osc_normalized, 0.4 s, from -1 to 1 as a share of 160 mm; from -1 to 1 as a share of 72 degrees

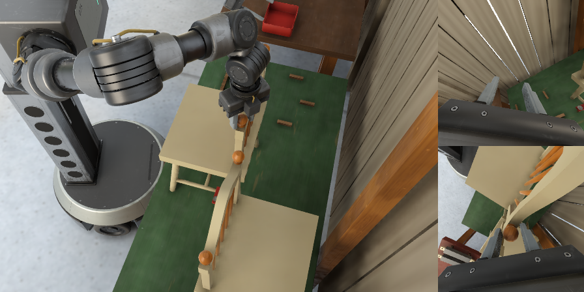R 539 -317 532, 0 0 -100, 88 48 0, 38. L 634 142 482, 87 -27 -42, -49 -59 -64, 50. Base. Camera 468 -892 1375, 1 51 -86, 100 -1 1

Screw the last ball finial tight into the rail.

[-0.001, -0.003, 0.000, 0.000, 0.002, 0.660, 0.31, 0.000, 0.000, 0.000, 0.000, 0.000, 0.000, 0.09, 0.000, 0.000, 0.000]
